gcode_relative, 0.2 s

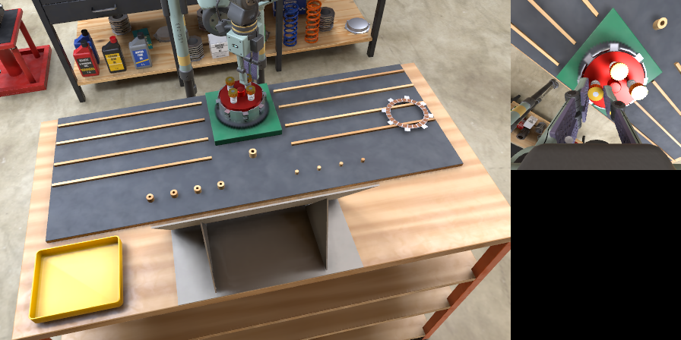R 511 29 141, 0 0 -100, 69 -72 0, 23. Base. Camera 1438 -110 926, -60 10 -79, 20 98 -3

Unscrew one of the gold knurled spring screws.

G91 G1 X-0.1 Y0.3 Z0.1 A0.0 B0.0 C25.6 S11.9
